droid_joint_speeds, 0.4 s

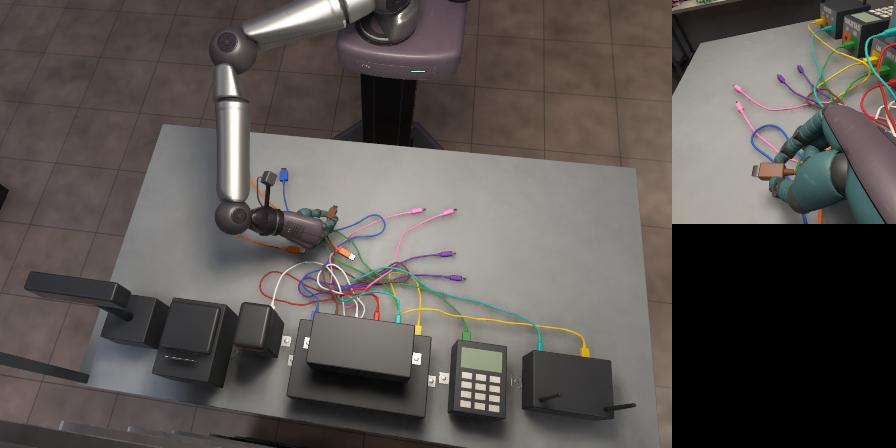R joints 60 97 70 68 -32 84 -54, 470 -74 867, -62 35 -71, 45 89 4, 5, tips 12 32 124, 16 58 126, 6 46 63, -10 43 56, -22 42 51. Torso joints 754. Base. Camera 942 98 1950, -38 -13 -91, -17 98 -7

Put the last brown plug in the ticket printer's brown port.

[0.54, -0.04, -0.01, 0.43, 0.07, -0.74, 0.45, 1.00, 0.000, 0.000, 0.000, 0.000, 0.000, 0.000, 0.000, 0.000, 0.000, 0.000, 0.000, 0.000, 0.000, 0.000, 0.000, -0.004, 0.000, 0.000, 0.000]
